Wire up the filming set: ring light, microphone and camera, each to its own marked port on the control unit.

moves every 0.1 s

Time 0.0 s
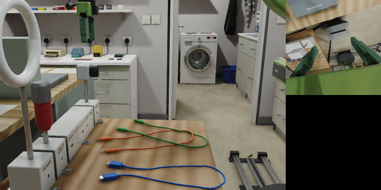C515 R445526556500600500510500600104e548410557

hold
B500500504
B500500514
B500500528
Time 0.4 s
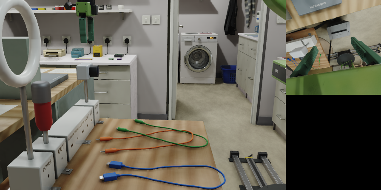C515 R445526550500600500507500600104e548410554

B500500542
B500500554
B500500563
B500500570
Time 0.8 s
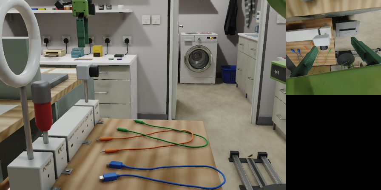C515 R450526508500600500491500600104e550410532

B500500574
B500500575
B500500573
B500500569
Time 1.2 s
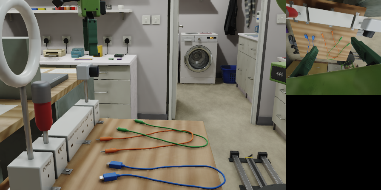C515 R466526456500600500469500595104e559410502

B500500562
B500500552
B500500540
B500500526
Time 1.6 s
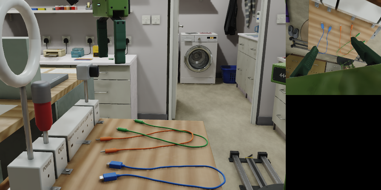C515 R483526424500600500455500590104e569410481

B500500512
hold
hold
hold
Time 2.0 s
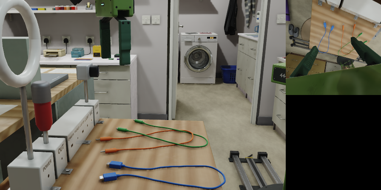C515 R484526422500600500455500589104e571410478

hold
hold
R500503500
R500508500e500508500
R500515500e500516500
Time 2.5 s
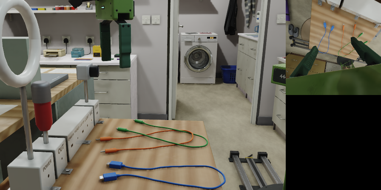C515 R484529422500600500455500589104e570411478

R500521500e500521500
R500525500e499523499
R500526500e499523499
R500523500e500522500
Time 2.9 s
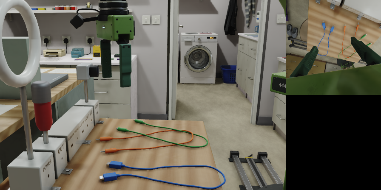C515 R484539422500600500455500589104e570421478

R500521500e500521500
R500521500e500521500
R499521500e500521500
R500519500e500521500
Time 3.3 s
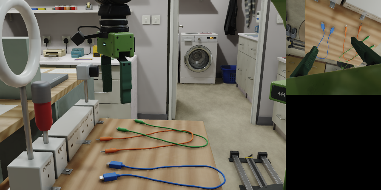C515 R484548422500600500454500589104e570430478

R500520500e500521500
R500520500e500521500
R500521500e500521500
R500520500e500521500
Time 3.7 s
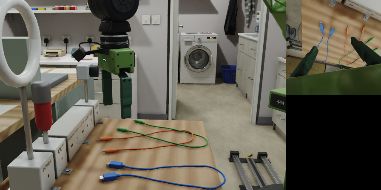C515 R484557422500600500455500589104e570439478

R500517500e501520501
R500511500e502515501
hold
hold
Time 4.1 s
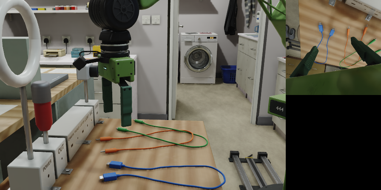C515 R484561422500600500454500589104e571445479

hold
hold
hold
R500502500500502501460
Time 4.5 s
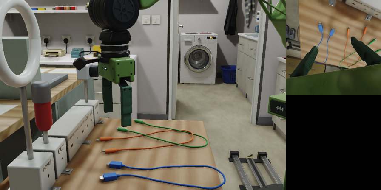C515 R484561422500600500455500589104e571445478

R500505499500504502460
R500509499500507503460
R499514498499510504460
R499518498499513505460
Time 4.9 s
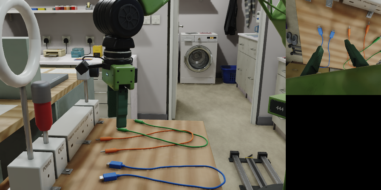C515 R484566422495600500466499594058e571445478

R499520498499515506460
R499521498499516507500
R499521498499516507500
R500521497500516507500
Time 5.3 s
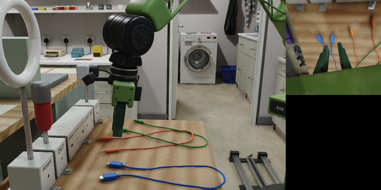C515 R484575421485599501489498599026e571446475

R499520498500517507500
R499520499499517507500
R499520499499516507500
R500519498500514506500
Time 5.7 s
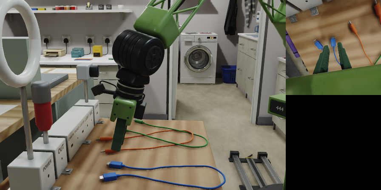C515 R483583420476597505514499599026e571449471

R500515498500512505500
R500510500499508504500
R500506501499505503500
hold
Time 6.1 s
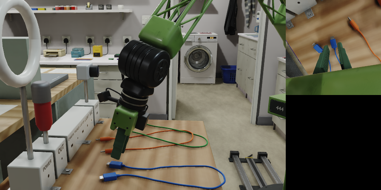C515 R483587420472596507525500597026e571451468

hold
hold
hold
R498504500
R497508500501501500500
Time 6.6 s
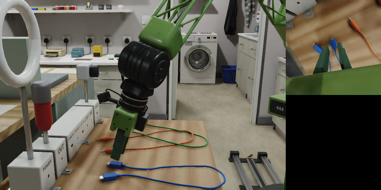C515 R483588420472596507525500597026e571452468

R497514501
R498516501
R499514501
R500510500
